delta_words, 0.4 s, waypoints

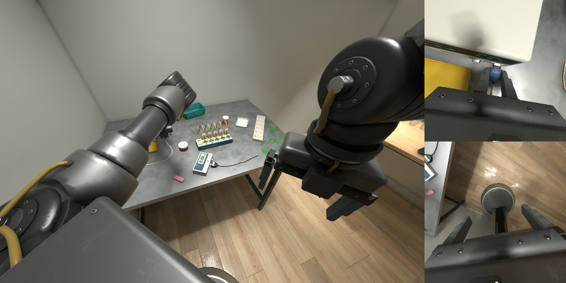R 156 254 133, 0 100 0, 87 0 -49, 110. L -298 553 688, -15 89 44, 94 -1 34, 24. Base. Camera 592, 0 66 75, 100 0 0

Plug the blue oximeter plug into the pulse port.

R away 2 tipaway 0 L left 4 away 9 tipaway 0 close 24 B500500500
